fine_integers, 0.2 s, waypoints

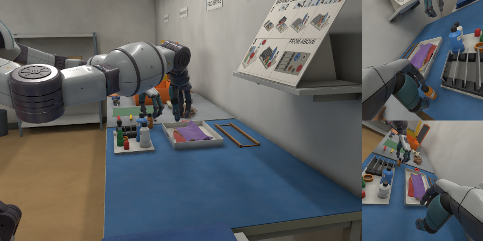R 854 -41 173, 0 1 -100, 39 92 0, 44, tips 21 26 153, 30 90 154, 5 90 154. L 735 412 75, -1 0 -100, -81 59 1, 44, tips 21 -26 153, 30 -90 155, 6 -90 155. Base. Camera 765 -1241 455, 7 97 -25, 100 -8 -2
85400,-4103,17340,-6212,-30748,-85,4363,2119,2621,15268,3006,9041,15439,540,9006,15392,73451,41213,7477,14170,-27963,-56,4353,2114,-2605,15348,3011,-9000,15467,553,-8996,15455,0,0,0

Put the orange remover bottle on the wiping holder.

85397,-4101,17346,-6214,-30751,-79,4400,2131,2594,15270,3003,9047,15436,543,9005,15388,72478,39972,7490,14194,-28031,56,4381,2127,-2660,15338,3008,-8949,15452,556,-9014,15460,66,62,-2
